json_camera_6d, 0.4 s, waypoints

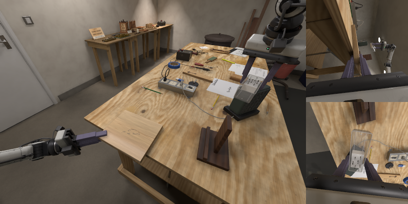R 384 -74 474, 21 61 76, -71 -45 55, 53. L -214 149 547, 96 -17 22, 0 -78 -63, 19. Base. Head 0 39. Camera 470, 0 -78 -63
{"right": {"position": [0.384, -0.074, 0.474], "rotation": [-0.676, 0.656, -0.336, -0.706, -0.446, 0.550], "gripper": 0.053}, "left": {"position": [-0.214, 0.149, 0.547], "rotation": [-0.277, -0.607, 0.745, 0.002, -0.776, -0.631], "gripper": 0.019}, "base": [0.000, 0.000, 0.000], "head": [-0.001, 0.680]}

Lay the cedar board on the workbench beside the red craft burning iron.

{"right": {"position": [0.384, -0.074, 0.474], "rotation": [-0.676, 0.656, -0.337, -0.707, -0.446, 0.550], "gripper": 0.050}, "left": {"position": [-0.194, 0.100, 0.510], "rotation": [-0.277, -0.607, 0.745, 0.003, -0.776, -0.631], "gripper": 0.000}, "base": [0.000, 0.000, 0.000], "head": [0.000, 0.679]}
